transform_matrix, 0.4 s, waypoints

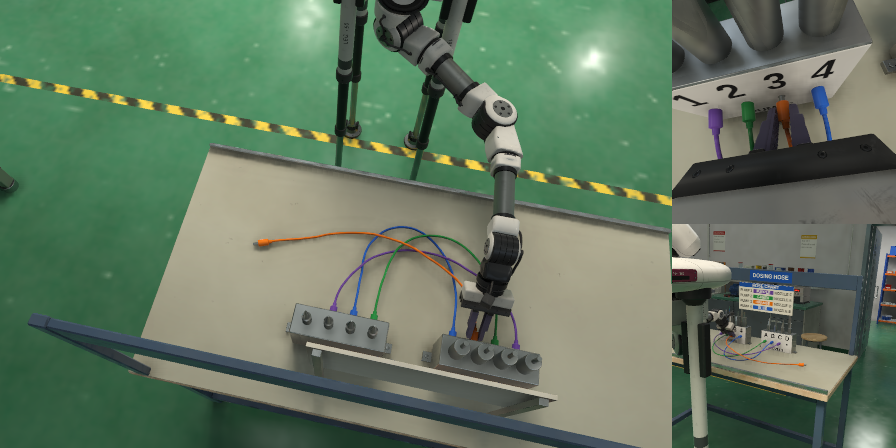R 978 311 921, 69 -3 -72, -2 -100 2, 16. Base. Camera 1308 26 2149, -40 -7 -91, -19 98 1
matrix: 0.721 -0.016 0.692 0.978 0.004 -1.000 -0.027 0.311 0.693 0.022 -0.721 0.921; gripper: 0.016
base: 0.000 0.000 0.000

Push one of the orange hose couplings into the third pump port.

matrix: 0.717 -0.016 0.697 0.981 0.001 -1.000 -0.023 0.310 0.698 0.017 -0.716 0.920; gripper: 0.000
